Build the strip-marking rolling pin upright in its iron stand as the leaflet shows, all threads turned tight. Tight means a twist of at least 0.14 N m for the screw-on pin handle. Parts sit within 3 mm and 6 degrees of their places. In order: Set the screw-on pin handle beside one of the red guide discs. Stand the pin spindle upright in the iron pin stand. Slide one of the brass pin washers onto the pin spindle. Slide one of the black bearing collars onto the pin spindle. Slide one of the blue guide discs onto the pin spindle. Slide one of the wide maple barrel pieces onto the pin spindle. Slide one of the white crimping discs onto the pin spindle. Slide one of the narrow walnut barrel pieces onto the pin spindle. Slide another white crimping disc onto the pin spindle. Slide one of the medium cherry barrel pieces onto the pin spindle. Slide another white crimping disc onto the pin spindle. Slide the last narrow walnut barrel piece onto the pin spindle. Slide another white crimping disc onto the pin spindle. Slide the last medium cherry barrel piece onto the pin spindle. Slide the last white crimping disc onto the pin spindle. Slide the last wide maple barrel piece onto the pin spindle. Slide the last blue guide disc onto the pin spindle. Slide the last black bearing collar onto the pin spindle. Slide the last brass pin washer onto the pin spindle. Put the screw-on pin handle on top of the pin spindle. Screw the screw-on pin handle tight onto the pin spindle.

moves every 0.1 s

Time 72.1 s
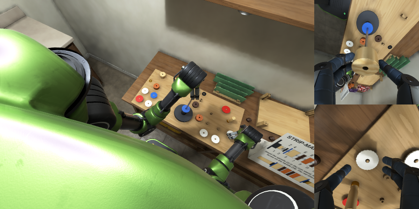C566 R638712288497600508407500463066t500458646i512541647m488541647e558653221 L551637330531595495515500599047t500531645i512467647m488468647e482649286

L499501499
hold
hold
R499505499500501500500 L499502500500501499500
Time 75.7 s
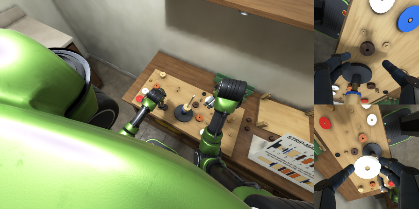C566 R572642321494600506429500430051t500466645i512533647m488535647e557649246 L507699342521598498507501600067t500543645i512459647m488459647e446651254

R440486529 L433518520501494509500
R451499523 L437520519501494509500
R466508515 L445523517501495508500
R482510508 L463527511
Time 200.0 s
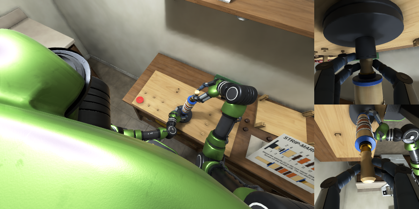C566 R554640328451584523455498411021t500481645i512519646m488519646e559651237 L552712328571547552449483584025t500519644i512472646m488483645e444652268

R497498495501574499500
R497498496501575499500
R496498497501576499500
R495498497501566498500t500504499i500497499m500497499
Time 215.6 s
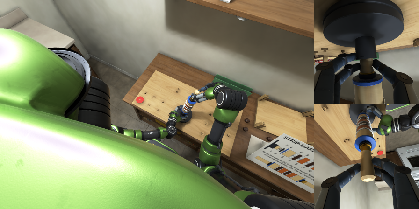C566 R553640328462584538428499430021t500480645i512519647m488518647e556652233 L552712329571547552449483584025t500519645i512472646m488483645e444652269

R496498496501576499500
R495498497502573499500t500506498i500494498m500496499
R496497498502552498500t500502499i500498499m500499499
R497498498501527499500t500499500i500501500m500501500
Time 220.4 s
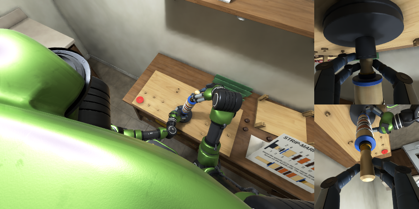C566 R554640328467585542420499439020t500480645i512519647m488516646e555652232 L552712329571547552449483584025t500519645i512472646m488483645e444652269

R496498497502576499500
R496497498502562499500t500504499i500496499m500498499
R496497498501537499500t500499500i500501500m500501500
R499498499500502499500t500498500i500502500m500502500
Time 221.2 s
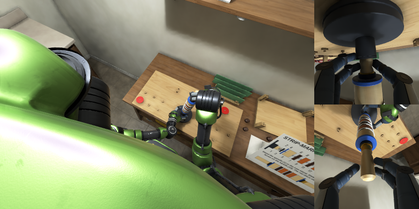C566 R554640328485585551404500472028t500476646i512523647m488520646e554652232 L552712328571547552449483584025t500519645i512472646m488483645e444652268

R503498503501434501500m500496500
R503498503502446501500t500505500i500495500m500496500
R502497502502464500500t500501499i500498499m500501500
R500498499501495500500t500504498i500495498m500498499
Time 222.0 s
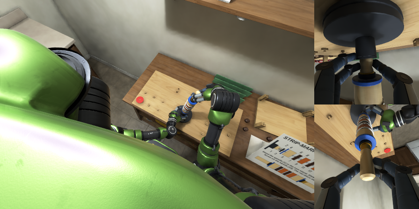C566 R554640328470585544417499444019t500482645i512520646m488514645e555652232 L552712328571547552449483584025t500519645i512472646m488483646e444652268

R495498497501571499500m500498500
R497498498502557499500t500503499i500496499m500501500
R498497498t500499500i500501500
R500498497501513499500t500497500i500502500m500503500
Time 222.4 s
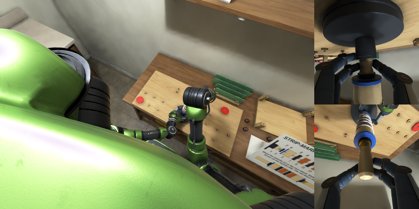C566 R554640328503584554400500506017t500482645i512520646m488513645e550651236 L552711328571547552449483585024t500519644i512472646m488482646e444652268

Rt500496500i500504500m500504500
Rt500496500i500505500m500505500
R500499499t500496500m500505500
Ri500502500m500506501
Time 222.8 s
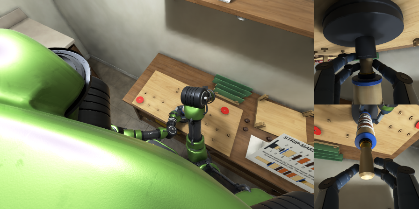C566 R554640327505584554400500509027t500477645i512525646m488518645e550651237 L552711329571547552449483584024t500519644i512472646m488483646e444652269

Rt500497500m500506501
Rm500505501
Rt500498501
R501499497497486500500m500502501
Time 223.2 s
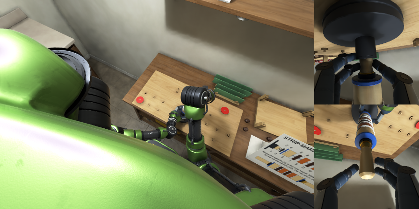C566 R554640327505584554400500509033t500474645i512525646m488524646e550651237 L552711328571547552449483584024t500519644i512472646m488483646e444652268

R503499494493465500500
R504499493491446499500
R504498496490436497500
R504498499491432495500
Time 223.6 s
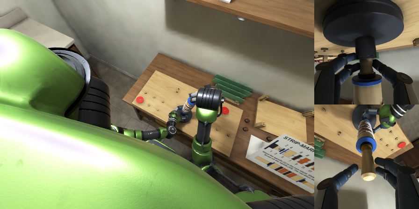C566 R554640326485588545405500470035t500473646i512525646m488525647e553652235 L552711328571547552449483584024t500519644i512472646m488483645e444652268

R502497503492431493500t500501500m500499500
R501498503494430491500t500510500i500491500m500491500
R499497504495430490500t500504499i500497500m500497500
R499498502497442492500t500512496i500491498m500491498
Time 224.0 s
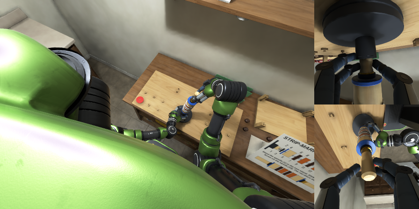C566 R554640326468593517452500412026t500478646i512522647m488521647e558650244 L552712328571547552449483584024t500519644i512472646m488483645e444652268

R500498501499461495500t500505500i500495500m500495500
R500498499500480498500t500499501i500499500m500499500
Rt500509497i500491497m500491497
Rt500521490i500482493m500483493
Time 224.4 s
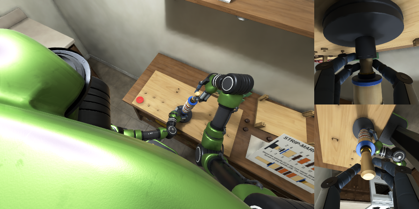C566 R554639326470595501494500400021t500481645i512519646m488519647e560648249 L552711328571547552449483584024t500519644i512472646m488483646e444652268

Rt500524488i500481492m500482492
hold
Rt500520491i500483494m500484494
Rt500518492i500484494m500485494
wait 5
R499497499
hold
hold
Rt500520491i500483494m500484494
Rt500523490i500480493m500482493
Rt500525487i500478491m500479491
R500497499501501500500t500526486i500477490
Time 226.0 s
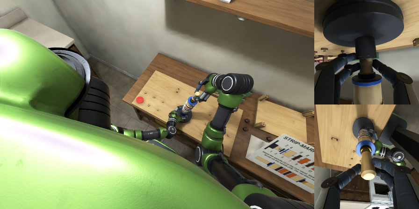C566 R554640326470595501494499400018t500483644i512518646m488517646e560648249 L552711328571547552449483584024t500519644i512472646m488483646e444652268

R501497498501508501500m500478491
R501497498501515501500
R501497498501520501500
R500497498501523500500
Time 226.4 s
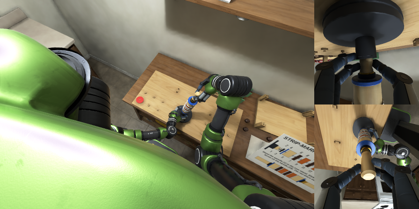C566 R554640326469595506479500402018t500483644i512518646m488517646e559649247 L552711328571547552449483585024t500519644i512472646m488483645e444652268

R500497497501524500500
R499497497501525500500
R500497497501525500500
R500497497500523500500
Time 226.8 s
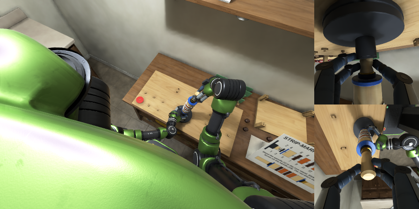C566 R554640326472595514457500410018t500483644i512518646m488517646e557650244 L552711328572547552450483585024t500519644i512472646m488483645e444652268

R500497498500519500500
R499496498500514500500
R499497498501511500500
R499497498501509500500
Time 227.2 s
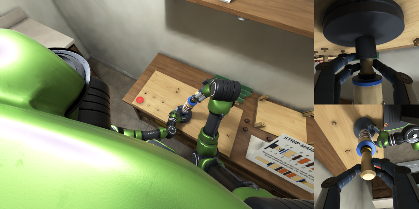C566 R554640326474595519440500420018t500483644i512518646m488517646e556650243 L552711328572547552450483585024t500519645i512472645m488484645e444652268

R500497498500509500500
R500499499500498500500 L500499499500500500500
hold
hold
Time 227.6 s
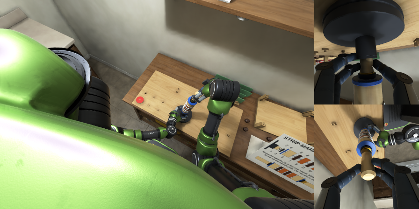C566 R554640326474595519441500420018t500483644i512518646m488517646e556650243 L552712328572547551450483585024t500519645i512473645m488484645e444652268

hold
hold
R499499498500507499500
R499498497500512499500
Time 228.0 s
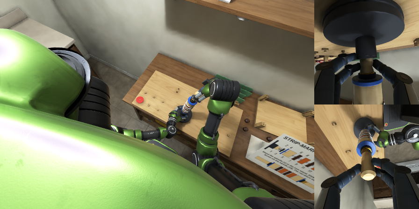C566 R554640326475595519438500421017t500483644i512518646m488517646e556650243 L552711328572547551450483585024t500519645i512473645m488484645e444652268

R499498497500512499500
Lm500522490
hold
hold
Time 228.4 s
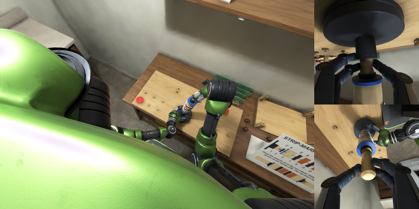C566 R554640326477595521433500426017t500483644i512517646m488517646e555650243 L552711328572547551450483585024t500519645i512473645m488484645e444652268

hold
L499499499t500480491i500516495m500517493
L498499498t500493498i500506499m500506498
R499498500499501500500 Lt500501500i500499500m500499500
R499498502 L497499498t500502500i500498500m500498500
R498498505498501500500 L489499494t500503500i500497500m500497500
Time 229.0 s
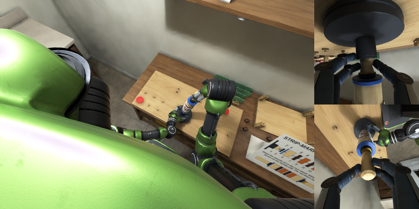C566 R554640326477595520432499426017t500483644i512518646m488517646e555650244 L552711328572547552450483585029t500522645i512471646m488481646e444652268

R498498506498501499500 L479498490t500503500i500496500m500497500
R498498506 L465495484t500515500i500489501m500484501
R499498505498500499500t500520491i500484494m500483493 L453491483t500513500i500491501
Rt500507497i500494498m500494498 L447484488i500496501
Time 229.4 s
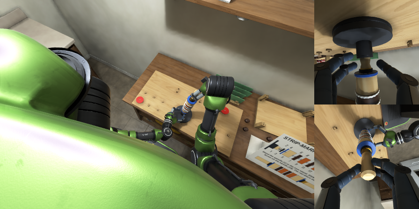C566 R553640329478596518432498427018t500483644i512518646m488517646e554649247 L542710324572547552450483585050t500533645i512462646m488470647e434650267

Rt500499500i500501500m500501500 L444477496i500502500m500495500
Rt500498500i500502500m500502500 L446471504
R502499496t500497500i500503500m500503500 L449469509
R511499488502501502500t500497500i500504500m500504500 L459472509
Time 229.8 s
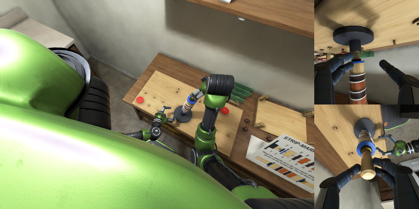C566 R554639329478596517432498427024t500479644i512520646m488520647e555648248 L525702324572547551450483585055t500536645i512464646m488465647e418644261

R522500478505501504500t500486501i500512500m500514500 L469478507
R538501467508501507500t500486501i500514500m500515500 L482486504
R550501460510501509500t500488501
R559500457511502510500i500506500
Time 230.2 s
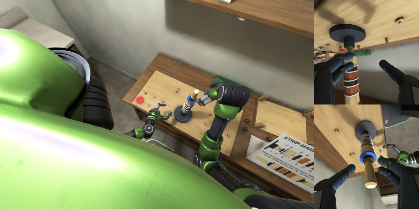C566 R564639321472593524431498427050t500466645i512533646m488534647e558651238 L517697326572547552450483585055t500536645i512464646m488465647e413639253

R561500458512502510500m500502500
R553500465510502509500
R541500474508501507500 L499499499
R525500484505501504500
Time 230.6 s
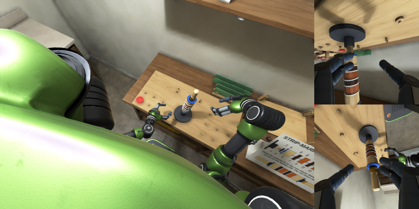C566 R581639310463586535430499429054t500464645i512535646m488535647e559653226 L517697327572547552450483585055t500536645i512464646m488465647e412639253

hold
R504500497501500500500
R501499499
hold
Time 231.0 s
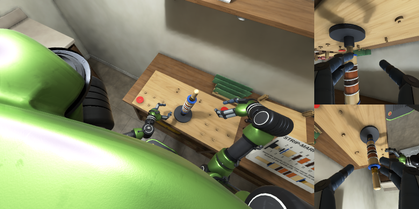C566 R585639309462585537430500429054t500464645i512535646m488535647e560653225 L517696326572547552450483585055t500536645i512464646m488465647e412639253

L500500499
hold
hold
R500501500
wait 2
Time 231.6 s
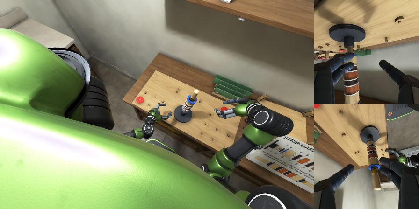C566 R585640309462585537430500429054t500464645i512535646m488535647e560653225 L517697326572547552450483585055t500536645i512464646m488465647e412639253

R500500499
hold
hold
hold
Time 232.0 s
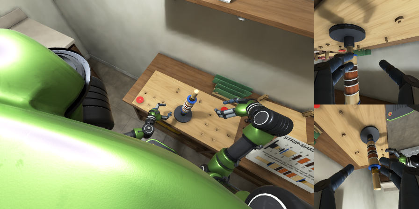C566 R585640309462585537430500429054t500464645i512535646m488535647e559653225 L517697326572547552450483585055t500536645i512464646m488465647e412639253

hold
hold
hold
hold
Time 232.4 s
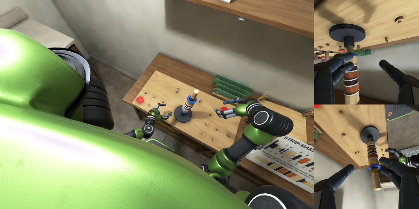C566 R585640309462585537430500429054t500464645i512535646m488535647e559653225 L517697326572547552450483585055t500536645i512464646m488465647e412639253

done
